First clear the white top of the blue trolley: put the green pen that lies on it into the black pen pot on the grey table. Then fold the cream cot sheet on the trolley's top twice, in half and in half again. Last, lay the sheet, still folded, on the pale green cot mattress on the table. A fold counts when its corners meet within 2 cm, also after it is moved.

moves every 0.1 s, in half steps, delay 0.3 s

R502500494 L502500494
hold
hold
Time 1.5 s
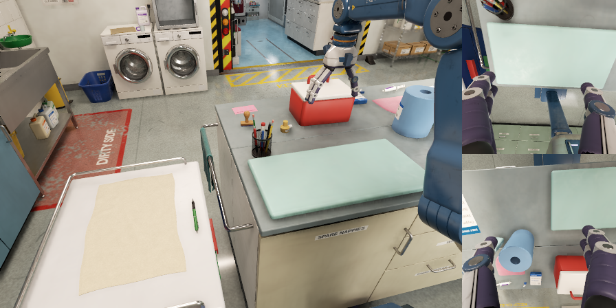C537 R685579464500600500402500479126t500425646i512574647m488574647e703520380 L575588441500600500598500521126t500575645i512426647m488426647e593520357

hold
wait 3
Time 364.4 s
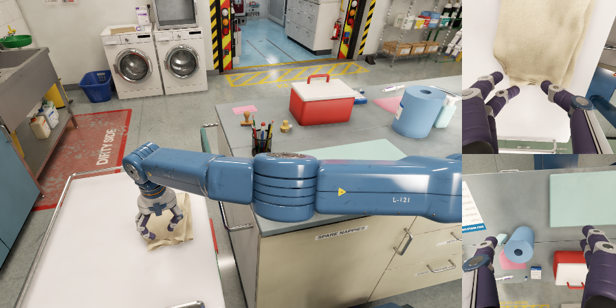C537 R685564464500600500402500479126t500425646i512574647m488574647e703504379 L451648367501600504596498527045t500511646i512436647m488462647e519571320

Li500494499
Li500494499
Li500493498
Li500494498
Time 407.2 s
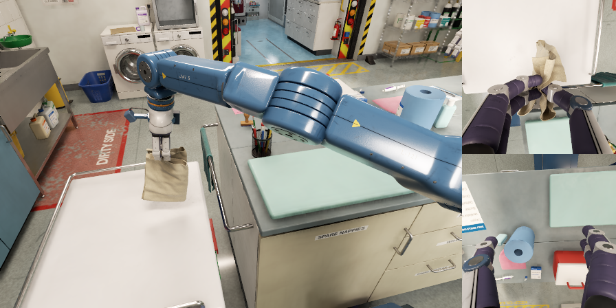C537 R685564464500600500402500479126t500425646i512574647m488574647e703504379 L452605392485599504491495599000t500511646i512497642m488497642e526547336

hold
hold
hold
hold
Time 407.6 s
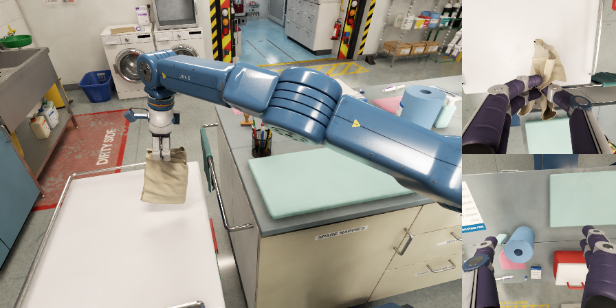C537 R685564464500600500402500479126t500425646i512574647m488574647e703504379 L452605392485599504491495599000t500511646i512497642m488497642e526547336

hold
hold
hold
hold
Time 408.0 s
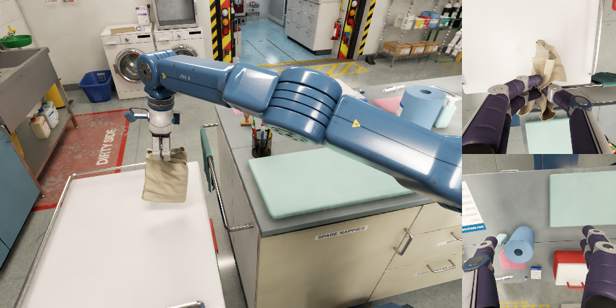C537 R685564464500600500402500479126t500425646i512574647m488574647e703504379 L452605392485599504491495599000t500511646i512497642m488497642e526547336

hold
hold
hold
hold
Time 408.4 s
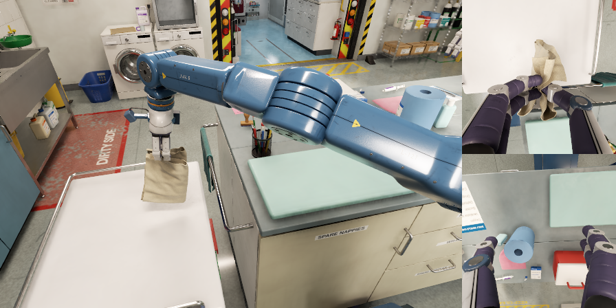C537 R685564464500600500402500479126t500425646i512574647m488574647e703504379 L452605392485599504491495599000t500511646i512497642m488497642e526547336

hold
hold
L534492501496508494500
L560486516493518489500
L580482527494526487500
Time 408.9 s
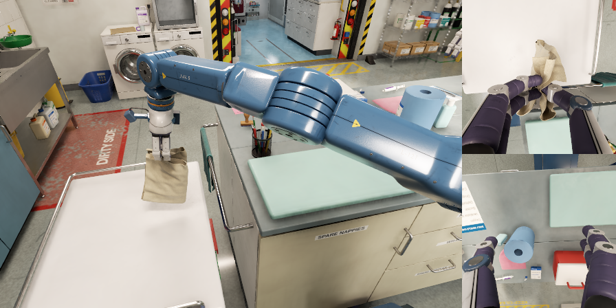C537 R685564464500600500402500479126t500425646i512574647m488574647e703504379 L452605392485599504491495599000t500511646i512497642m488497642e526547336

L585482529494528485500
L588486528496530488500
L586490527497528490500
L585492525498528493500
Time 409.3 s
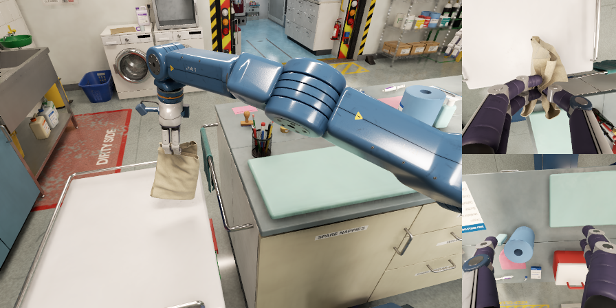C537 R685564464500600500402500479126t500425646i512574647m488574647e703504379 L461603398491600502503498600000t500511646i512497642m488497642e528543338

L589494524500530494500
L589494524499528496500
L589496524499528497500
L587496525501528498500
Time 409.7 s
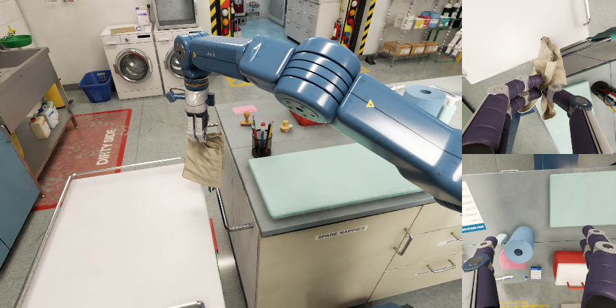C537 R685564464500600500402500479126t500425646i512574647m488574647e703504379 L478601407498600500525501597000t500511646i512497642m488497642e531537339

L585496525501528498500
L585496525501530498500
L585498523501530498500
L588500521501528498500
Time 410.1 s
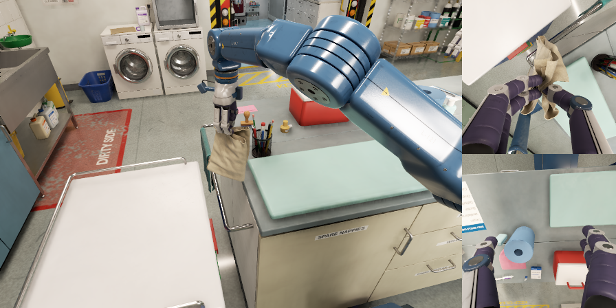C537 R685564464500600500402500479126t500425646i512574647m488574647e703504379 L497600415499600500546501589000t500511646i512497642m488497642e536531338

L588500521501528498500
L587500519503528499500
L589502518503530499500
L589502518501530498500
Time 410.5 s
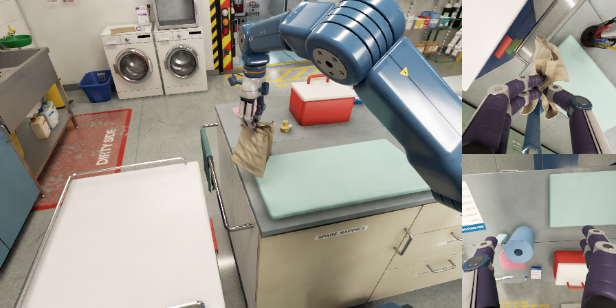C537 R685564464500600500402500479126t500425646i512574647m488574647e703504379 L517600423499600500566501575000t500511646i512497642m488498642e546521343

L587500519501530498500
L588500519503528499500
L590502520503530499500
L588502519501530498500
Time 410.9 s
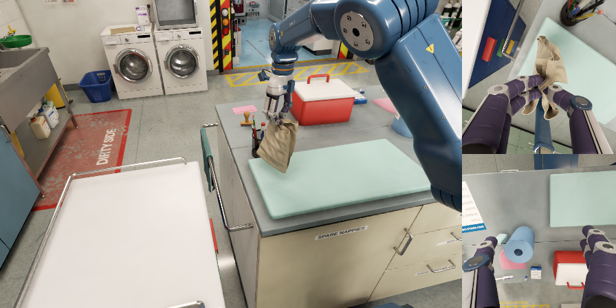C537 R685564464500600500402500479126t500425646i512574647m488574647e703504379 L534601428499600500580501560000t500511646i512497642m488498642e554516347

L590502520501528498500
L587504519501524498500
L584506520503522499500
L573508516503516499500
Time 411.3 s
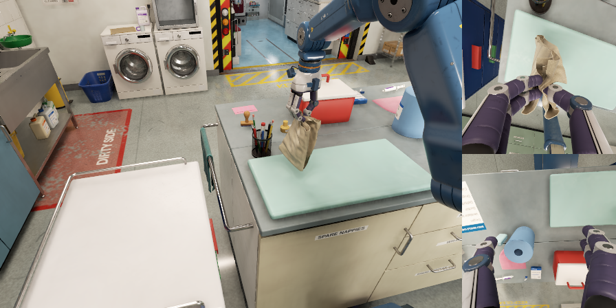C537 R685564464500600500402500479126t500425646i512574647m488574647e703504379 L553602433499600501591501541000t500511646i512497642m488498642e570510354

L559510512501510498500
L554512510501506496500
L551512511503504497500
L552514509503504499500
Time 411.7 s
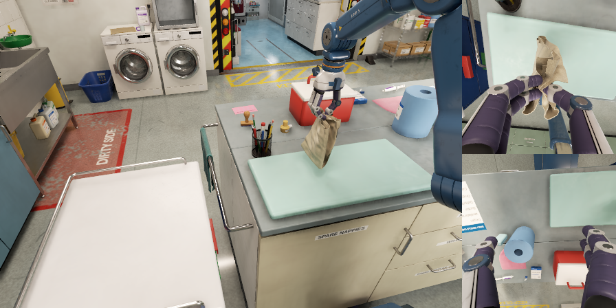C537 R685564464500600500402500479126t500425646i512574647m488574647e703504379 L570604438499600501596501527000t500511646i512497642m488498642e587508361

L552514507
L551514507
L546514507
L529508501
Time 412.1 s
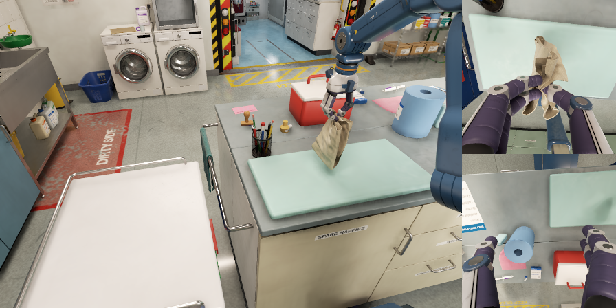C537 R685564464500600500402500479126t500425646i512574647m488574647e703504379 L581607441499600501597500523000t500511646i512497642m488498642e598509365

hold
L501496496
hold
hold
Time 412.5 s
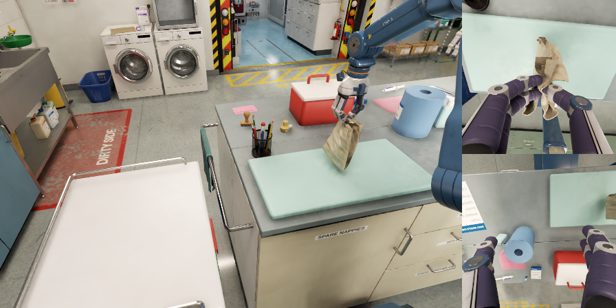C537 R685564464500600500402500479126t500425646i512574647m488574647e703504379 L590610443499600501597500523000t500511646i512497642m488498642e607511368

hold
hold
hold
hold
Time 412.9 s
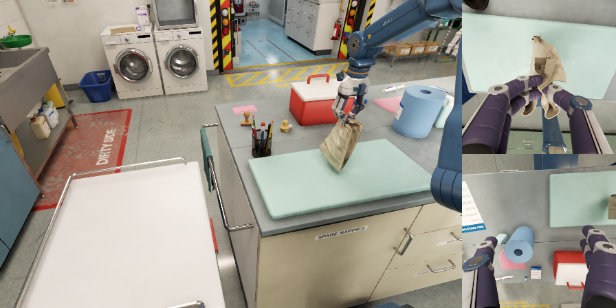C537 R685564464500600500402500479126t500425646i512574647m488574647e703504379 L590610443500600502597500523000t500511646i512497642m488498642e607511368

hold
hold
hold
hold
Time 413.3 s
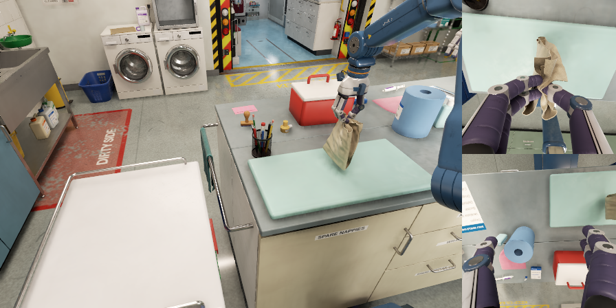C537 R685564464500600500402500479126t500425646i512574647m488574647e703504379 L590610443500600502597500523000t500511646i512497642m488498642e607511368

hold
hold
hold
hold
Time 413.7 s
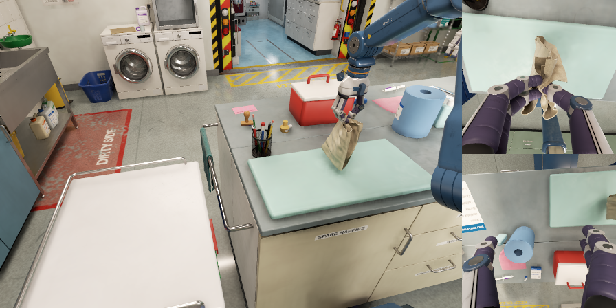C537 R685564464500600500402500479126t500425646i512574647m488574647e703504379 L590610443500600502597500523000t500511646i512497642m488498642e607511368

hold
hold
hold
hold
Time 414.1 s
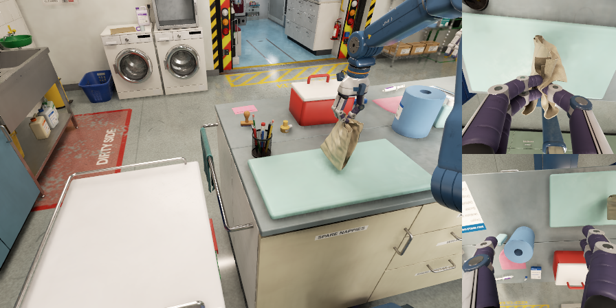C537 R685564464500600500402500479126t500425646i512574647m488574647e703504379 L590610443500600502597500523000t500511646i512497642m488498642e607511368

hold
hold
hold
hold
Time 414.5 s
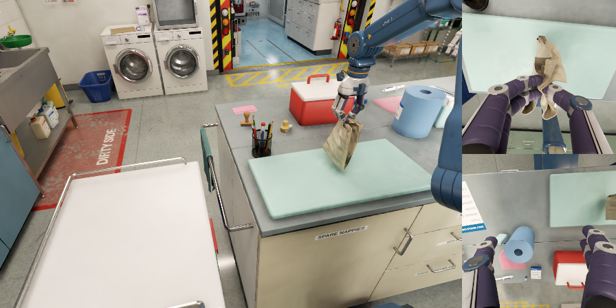C537 R685564464500600500402500479126t500425646i512574647m488574647e703504379 L590610443500600502597500523000t500511646i512497642m488498642e607511368

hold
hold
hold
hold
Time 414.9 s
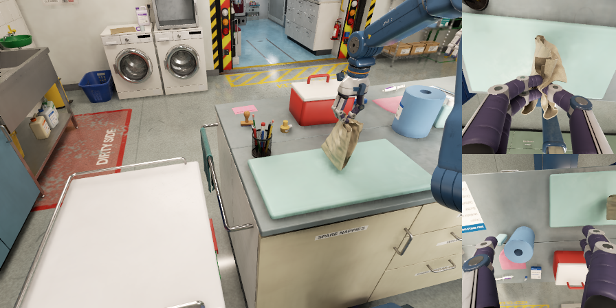C537 R685564464500600500402500479126t500425646i512574647m488574647e703504379 L590610443500600502597500523000t500511646i512497642m488498642e607511368

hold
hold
L496512494503500484500
L488528492507500468500
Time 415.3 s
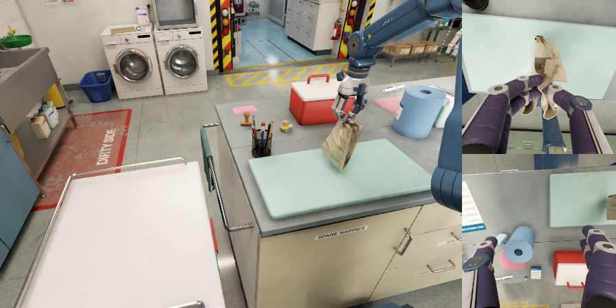C537 R685564464500600500402500479126t500425646i512574647m488574647e703504379 L590610443500600502597500523000t500511646i512497642m488498642e607511368

L476536490508500458500
L468536489509500455500
L458536488512500453500
L452534486510500457500
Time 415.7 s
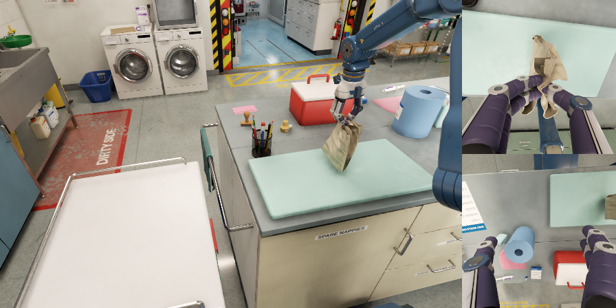C537 R685564464500600500402500479126t500425646i512574647m488574647e703504379 L590613443511599504597488523000t500511646i512497642m488498642e599510368

L449532483508498463500
L447530482508498469500
L446530484506500477500
L446530484504500482500
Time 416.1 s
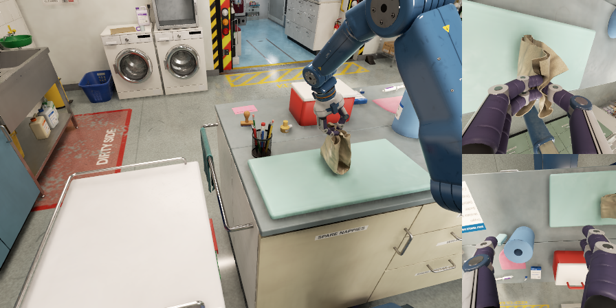C537 R685564464500600500402500479126t500425646i512574647m488574647e703504379 L582621441544589511587455521000t500511646i512498641m488498642e569517367

L449532483501498490500
L453534484500498494500
L455536483
L455536483
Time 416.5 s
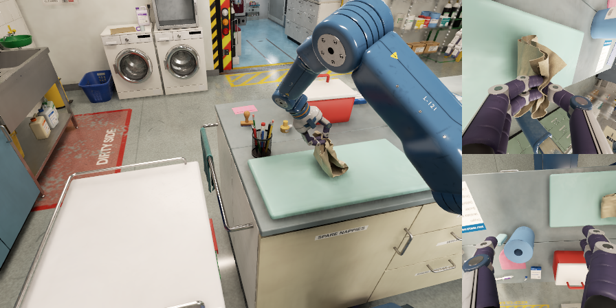C537 R685564464500600500402500479126t500425646i512574647m488574647e703504379 L570629438561577516575437518000t500511646i512498641m488498642e546531363

L455536483
L457538483
L461536485
L467532487
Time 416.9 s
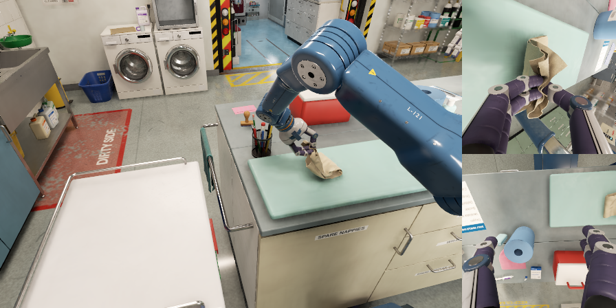C537 R685564464500600500402500479126t500425646i512574647m488574647e703504379 L562636436563576516574435518000t500511646i512498641m488498642e542537363

L480518489
hold
hold
L499496491
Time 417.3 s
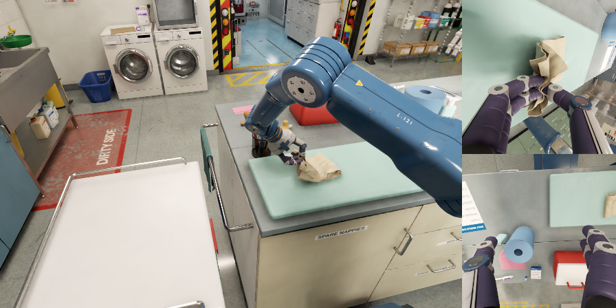C537 R685564464500600500402500479126t500425646i512574647m488574647e703504379 L553645434563576516574435518000t500511646i512498641m488498642e538545364

hold
hold
L496496494
L494496494
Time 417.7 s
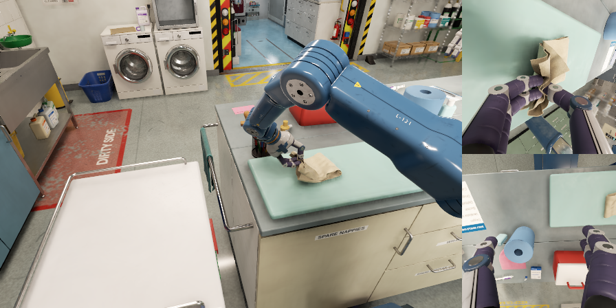C537 R685564464500600500402500479126t500425646i512574647m488574647e703504379 L553645434563576516574435518000t500511646i512498641m488498642e538545364

hold
hold
hold
hold
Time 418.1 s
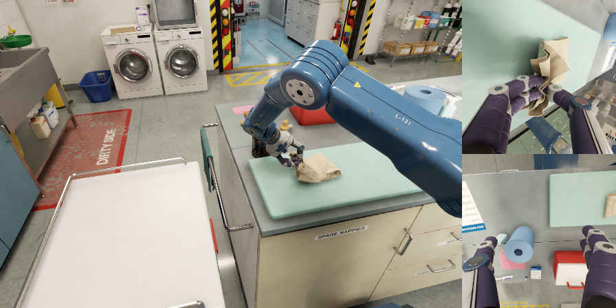C537 R685564464500600500402500479126t500425646i512574647m488574647e703504379 L553645434563576516574435518000t500511646i512498641m488498642e538545364

L489510490
L479522487
L476528483
L475526485
L477526486
L481524487
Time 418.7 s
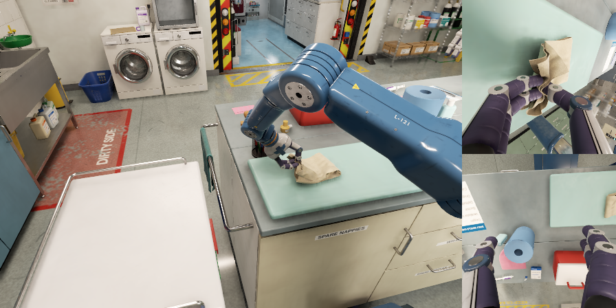C537 R685564464500600500402500479126t500425646i512574647m488574647e703504379 L551648434563576516574435518000t500511646i512498641m488498642e537547365

L489514488
hold
hold
hold
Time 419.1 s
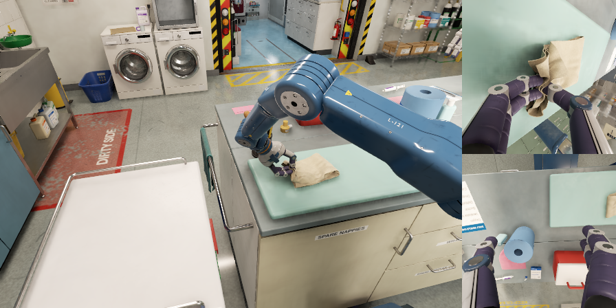C537 R685564464500600500402500479126t500425646i512574647m488574647e703504379 L547654432563576516574435518000t500511646i512498641m488498642e536552366

hold
Lt500511499i500496504m500495504
hold
Lt500512499i500495504m500495504
Lt500515500i500496503m500497503
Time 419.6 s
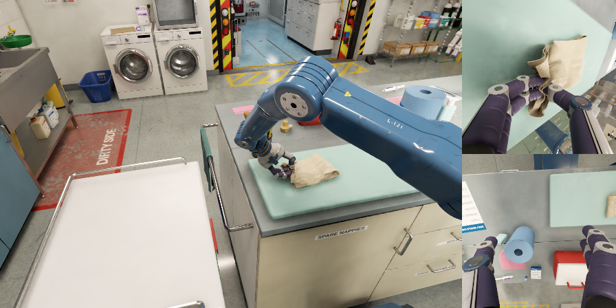C537 R685564464500600500402500479126t500425646i512574647m488574647e703504379 L546655432563576516574435518000t500512646i512498642m488498642e536552366

hold
Lt500508500m500499501
hold
hold
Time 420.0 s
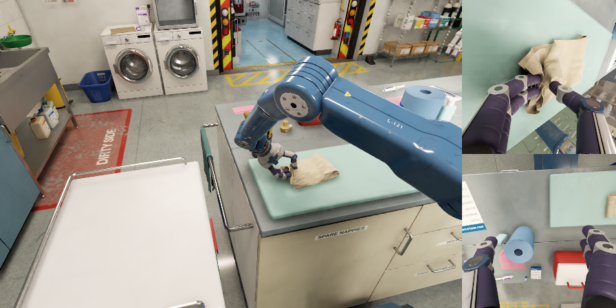C537 R685564464500600500402500479126t500425646i512574647m488574647e703504379 L546655432563576516574435518017t500527645i512493646m488493646e536552366

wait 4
L496498492497500516500
L494498492492500531500
L494496494491500539500
L494496492490498541500
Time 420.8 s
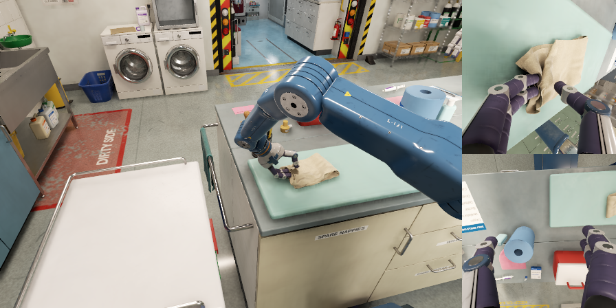C537 R685564464500600500402500479126t500425646i512574647m488574647e703504379 L546655432562577516575436518023t500532645i512492647m488492647e536552366

L492496491490498543500
L491498490490500541500
L487500489492500537500
L483498488494498530500
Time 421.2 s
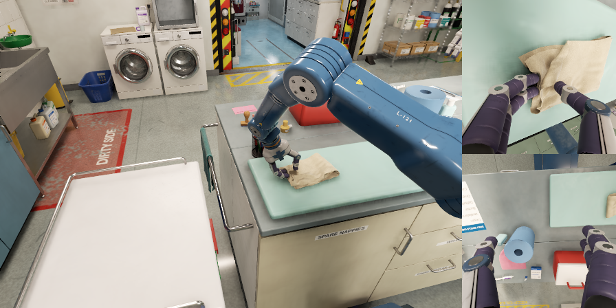C537 R685564464500600500402500479126t500425646i512574647m488574647e703504379 L545656432538592510589461522023t500532645i512492647m488492647e539544366

L477498488495498521500
L471498486495500513500
L470498483497500509500
L472494484497498509500
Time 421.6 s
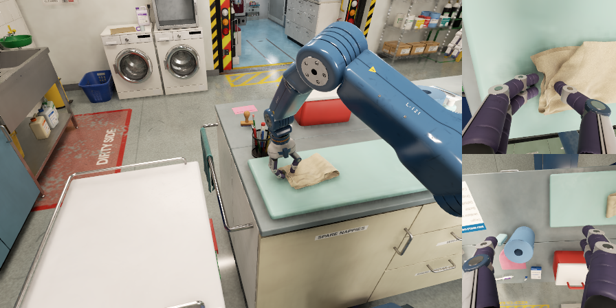C537 R685564464500600500402500479126t500425646i512574647m488574647e703504379 L541656431514599505596485523023t500532645i512492647m488492647e546538369

L475486485497498509500
L479474488497500508500
L486464491498500506500
L496458494498500506500
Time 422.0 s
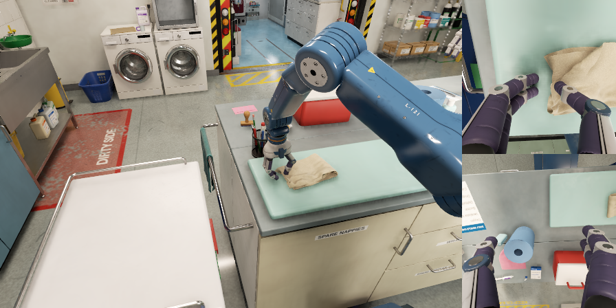C537 R685564464500600500402500479126t500425646i512574647m488574647e703504379 L535656430507600502597492523023t500532645i512492647m488492647e545538369

L510460501498500506500
L523464508498498506500
L530468512
L526472511499500504500
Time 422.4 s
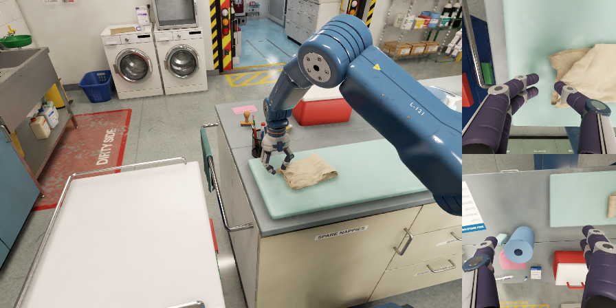C537 R685564464500600500402500479126t500425646i512574647m488574647e703504379 L534649430503600502597496523023t500532645i512492647m488492647e546535366

L516482503
hold
hold
hold
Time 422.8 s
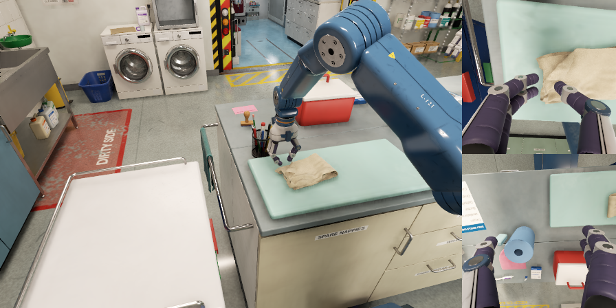C537 R685564464500600500402500479126t500425646i512574647m488574647e703504379 L539643434500600501597500523023t500532645i512492647m488492647e552530369

hold
hold
Lt500518500i500492499m500492499
Li500491499
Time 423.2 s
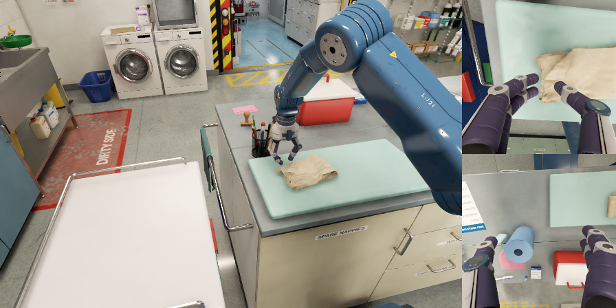C537 R685564464500600500402500479126t500425646i512574647m488574647e703504379 L540643434501600501597499523023t500532645i512492647m488492647e553529369

Li500491500m500491500
Li500488501m500488501
Li500487501m500487501
Li500487501m500487501
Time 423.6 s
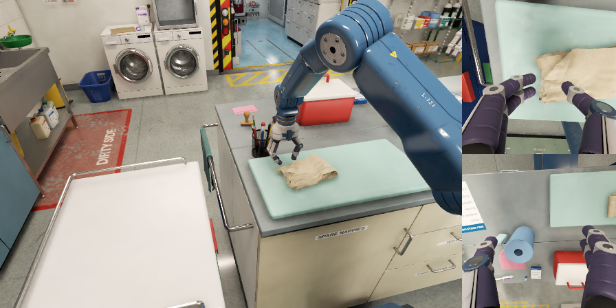C537 R685564464500600500402500479126t500425646i512574647m488574647e703504379 L540643434500600501597499523043t500547646i512486646m488486646e553529369

Li500487500m500487500
Li500487500m500487500
Li500489499m500488499
hold
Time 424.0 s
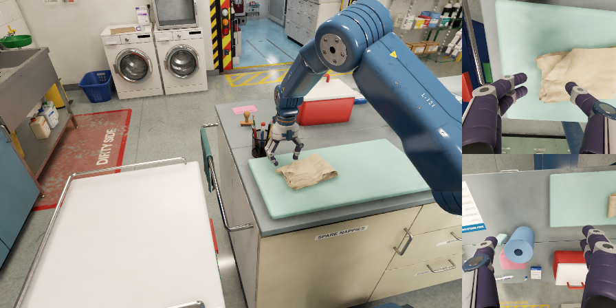C537 R685564464500600500402500479126t500425646i512574647m488574647e703504379 L540643434501600501597499523060t500550645i512472647m488473647e553529369

hold
Li500498500m500498500
L499498491499502502500
L508504490501514503500
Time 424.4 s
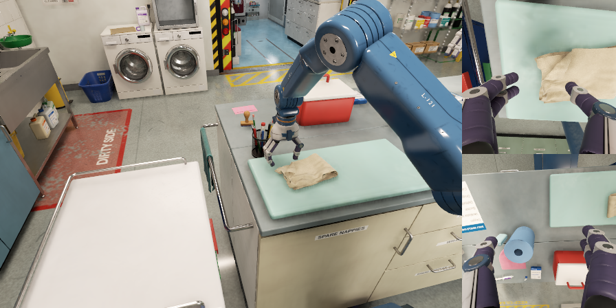C537 R685564464500600500402500479126t500425646i512574647m488574647e703504379 L540643434501600501597499523073t500550645i512460646m488460646e553529369

L518510489501528503500
L528514486501540503500
L535518484501550504500
L535520484501552504500
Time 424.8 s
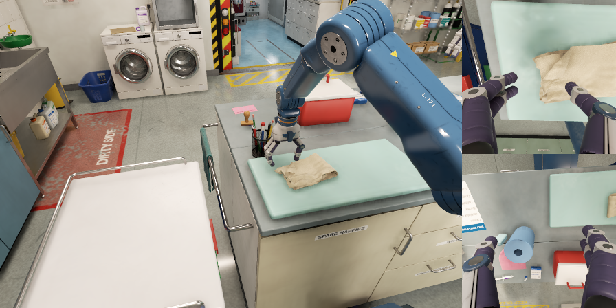C537 R685564464500600500402500479126t500425646i512574647m488574647e703504379 L541644434500600501599500516074t500550645i512459647m488459647e554529369

L535520484499552504500
L529516484499544502500
L521510488501532503500
L510504489501516503500
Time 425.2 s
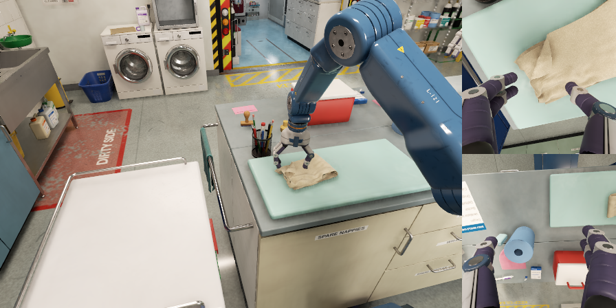C537 R685564464500600500402500479126t500425646i512574647m488574647e703504379 L549648432498600502598503479074t500550645i512459647m488459647e558528372

L501500492
hold
hold
Lt500492500i500510500m500510500
